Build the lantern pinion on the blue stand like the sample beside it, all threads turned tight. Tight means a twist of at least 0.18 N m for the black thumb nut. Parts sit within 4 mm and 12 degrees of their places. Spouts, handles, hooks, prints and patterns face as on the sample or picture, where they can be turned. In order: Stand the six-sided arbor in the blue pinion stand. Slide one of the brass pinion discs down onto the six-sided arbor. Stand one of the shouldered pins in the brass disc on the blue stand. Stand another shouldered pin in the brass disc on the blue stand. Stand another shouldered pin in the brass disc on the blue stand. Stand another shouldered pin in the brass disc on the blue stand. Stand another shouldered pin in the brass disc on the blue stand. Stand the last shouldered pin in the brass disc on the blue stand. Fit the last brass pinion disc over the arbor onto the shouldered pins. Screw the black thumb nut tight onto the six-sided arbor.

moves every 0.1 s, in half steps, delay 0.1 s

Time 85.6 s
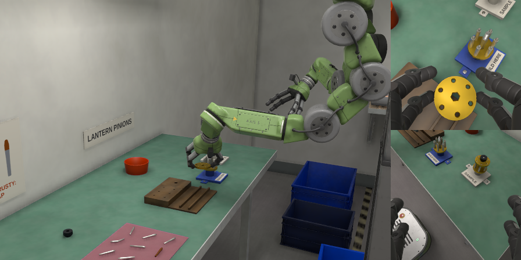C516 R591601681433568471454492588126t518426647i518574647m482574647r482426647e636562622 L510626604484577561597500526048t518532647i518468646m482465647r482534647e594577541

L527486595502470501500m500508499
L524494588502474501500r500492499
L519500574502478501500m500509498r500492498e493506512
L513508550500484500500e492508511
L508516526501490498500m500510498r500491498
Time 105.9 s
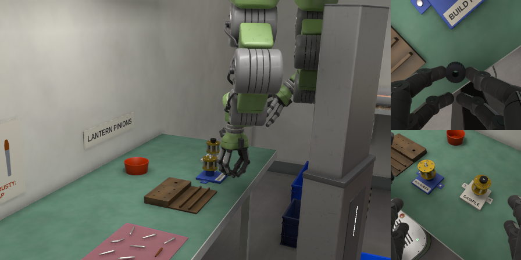C516 R566601660427568489478492597126t518426647i518574647m482574647r482426647e594562592 L536631597500600500589500545020t518517647i518481647m482490644r482508643e536560520

L463446560500484500500
L449472582499480502500
L442490591499480502500
L447498585500480500500
L457500568500484500500
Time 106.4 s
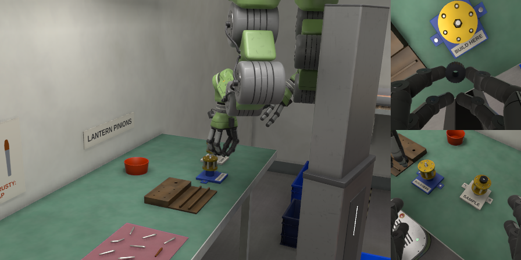C516 R566601661427568489478492597126t518426647i518574647m482574647r482426647e593562592 L524624615500600500582500558020t518517647i518481647m482490644r482508643e533559541

L474510538502490501500
L489520514
L499518502
hold
hold
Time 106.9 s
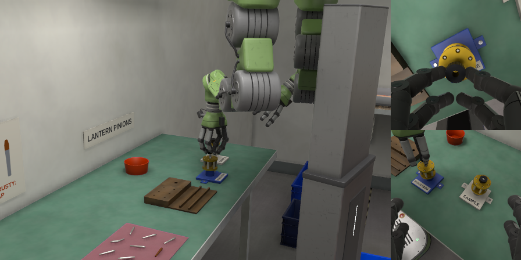C516 R566601660427568489478492597126t518426647i518574647m482574647r482426647e593562592 L519627623500600500578500563020t518517647i518481647m482490644r482508643e532560547

hold
hold
hold
L504500498
L504504498
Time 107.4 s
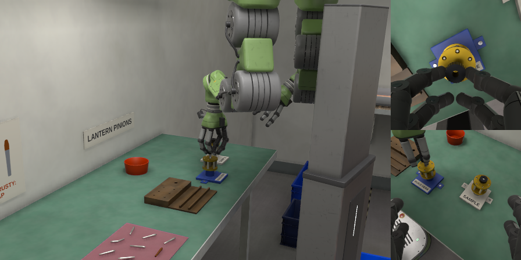C516 R565601661427568489478492597126t518426647i518574647m482574647r482426647e594562592 L520627623500600500578500563020t518517647i518481647m482490644r482508643e532560547

L504508498
L501508498
L500508497
L500508497
L501506498
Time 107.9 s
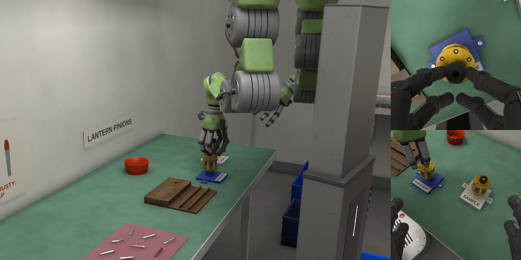C516 R566601661427568489478492597126t518426647i518574647m482574647r482426647e594562592 L520629623500600500578500563020t518517647i518481647m482490644r482508643e532561547

L501504498
hold
hold
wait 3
L501496496
L499496494
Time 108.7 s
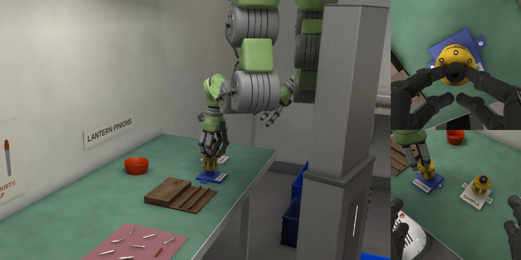C516 R565601661427568489478492597126t518426647i518574647m482574647r482426647e594562592 L520630623500600500578500563020t518517647i518481647m482490644r482508643e532561547

hold
hold
hold
L496496495500532500500t500490496i500515494m500504498r500495498
L490498493500568500500t500488495i500518493m500507497r500492497
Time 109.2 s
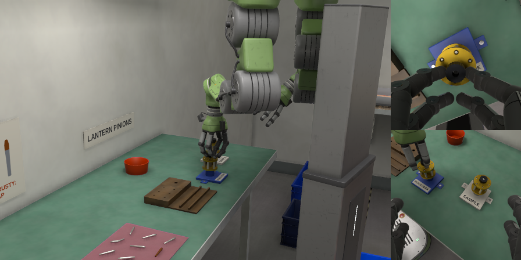C516 R565601661427568489478492597126t518426647i518574647m482574647r482426647e594562592 L520630622500600500583500556020t518517647i518481647m482491643r482508643e532561547

L486498492500598500500i500519493m500507497
L484496495501612498500t500487495i500519493m500506498r500494498
L482496497501620498500m500506498
L483498502502620501500
L484498505502620501500
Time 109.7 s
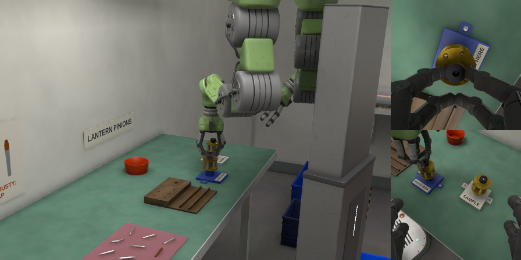C516 R565601661427568489478492597126t518426647i518574647m482574647r482426647e594562592 L516630622501600500596499472019t518517647i518482647m482493643r482505643e531565547

L486496509500620500500
L489496512500620500500
L493498512500622500500
L496498515501620498500
L501498516501620498500
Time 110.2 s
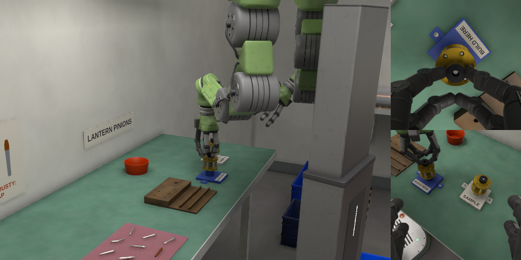C516 R565601661427568489478492597126t518426647i518574647m482574647r482426647e593562592 L512630626500600500509500400019t518517647i518482647m482493643r482505643e529568551

L505496514500620500500
L509498514500620500500
L512498511500622500500
L516496509500622500500
L516498505500620500500
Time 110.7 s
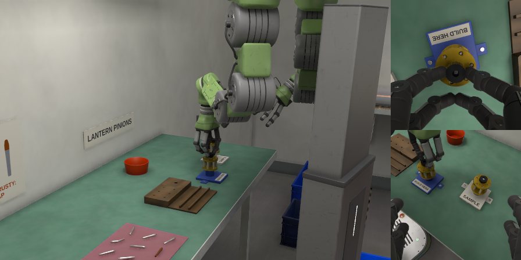C516 R565601661427568489478492597126t518426647i518574647m482574647r482426647e593562592 L515630630500600500416500447019t518517647i518482647m482493643r482505643e530570554

L518498503500620500500
L520498497500620500500
L519498494500620500500
L517498490500620500500
L515498486498620499500
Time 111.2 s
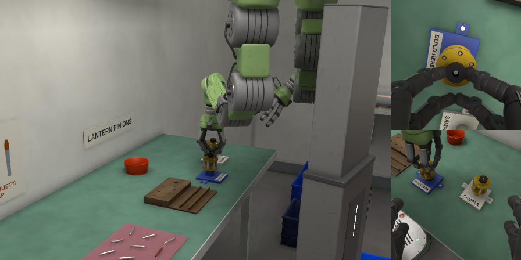C516 R566601661427568489478492597126t518426647i518574647m482574647r482426647e594562592 L519630630499600500408499540019t518517647i518482647m482493643r482505643e531574554

L513498482498620499500
L509498482500620500500
L506498479500622500500
L503498480500618500500t500490497i500514495m500504498r500495498
L500498480500606500500t500497499i500505498m500502499r500498499
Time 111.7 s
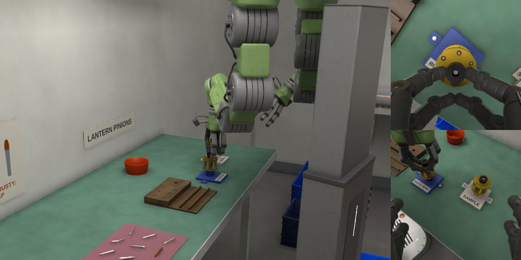C516 R566601661427568489478492597126t518426647i518574647m482574647r482426647e594562592 L521630626500600500494500600019t518517647i518482647m482493643r482505643e532578550

L496498485500586500500t500501500i500499500m500499500r500501500
L497498490500552500500m500499500
L499498494t500501499i500498500m500498500r500502500
Lt500502499i500498500m500498500r500503500
Lt500505500i500494500m500492501r500509501
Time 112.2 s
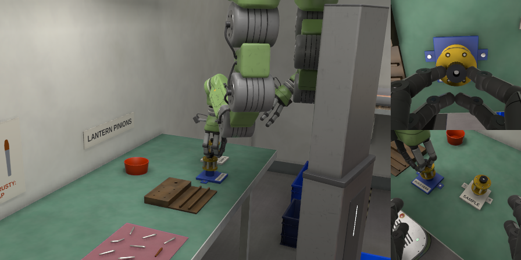C516 R565601661427568489478492597126t518426647i518574647m482574647r482426647e594562592 L521630624500600500544500590025t518521647i518480647m482491643r482507643e532579548

Lt500506500m500488503r500513503e500516507
Lt500504500i500497500m500488503r500513503e500516507
Lt500501499m500491502r500510502
L502500501500478500500t500499500m500495501r500506501
L504500505500446500500
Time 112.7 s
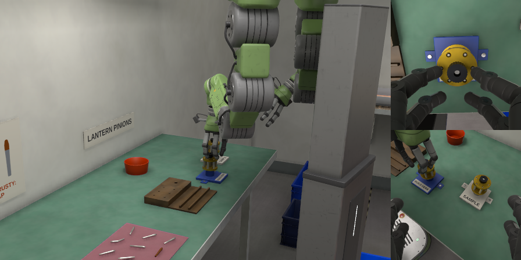C516 R565601661427568489478492597126t518426647i518574647m482574647r482426647e594562592 L521630624500600500542500591034t518525646i518475647m482478646r482522646e532580549

L504498511500414500500
L502498514500390500500m500499500
L498498516500380500500
L494500515500378500500r500501500
L490498513502378501500
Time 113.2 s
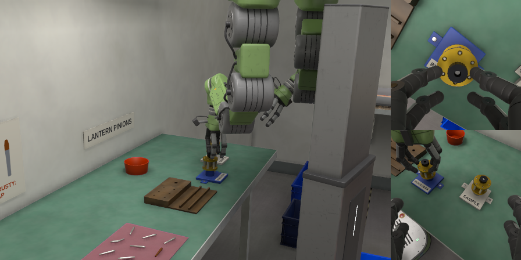C516 R566601661427568489478492597126t518426647i518574647m482574647r482426647e594562592 L521630628500600500447500585033t518525647i518475647m482476646r482524646e531576553

L487498510502376501500
L484498505500376500500
L483498502500378500500
L483498500500378500500
L482500494500378500500
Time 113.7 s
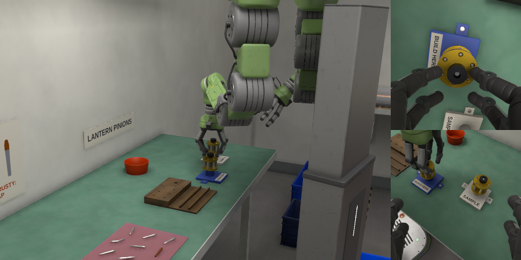C516 R565601661427568489478492597126t518426647i518574647m482574647r482426647e594562592 L517630630500600500400500501033t518525647i518475647m482476646r482524646e530571555

L483500490502376501500
L485500486499376502500
L489498484500378500500
L492498481500378500500
L494498481502378501500
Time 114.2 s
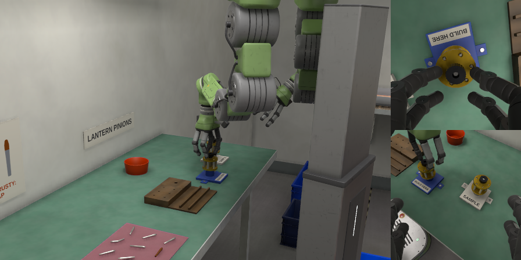C516 R565601661427568489478492597126t518426647i518574647m482574647r482426647e594562592 L513630628500600500465500406033t518525647i518475647m482476646r482524646e529567552

L498498479500376500500
L504500478500376500500
L507500480500378500500
L510500483500378500500
L514498485500378500500
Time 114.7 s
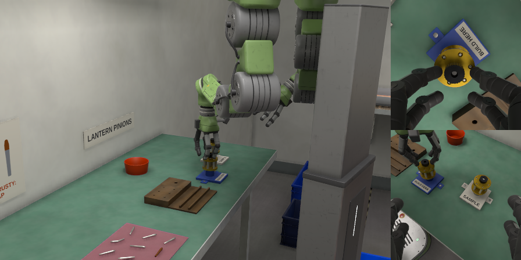C516 R565601661427568489478492597126t518426647i518574647m482574647r482426647e594562592 L514630623500600500561500420033t518525647i518475647m482476646r482524646e530563548

L518498489500376500500
L519498492500376500500
L518500496499376502500
L519500502500378500500t500499499i500502499
L518498503500388500500t500493499i500507499m500505500r500495500
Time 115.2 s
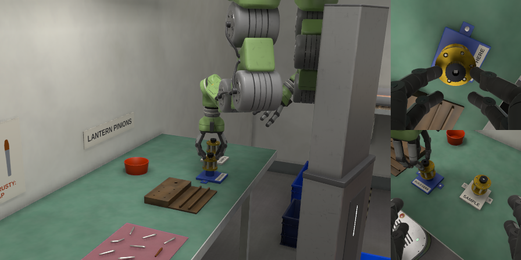C516 R566601661427568489478492597126t518426647i518574647m482574647r482426647e594562592 L518630622500600500595500530033t518524647i518475647m482476646r482524646e532558546

L514498505500402500500t500489500i500511500m500511500r500489500
L509498504500432500500t500498500i500504499m500504499r500496499
L504500501500468500500t500495498i500509497m500509497r500491497
Lt500491496i500515494m500512495r500488495
Lt500490496i500515494m500512495r500487495
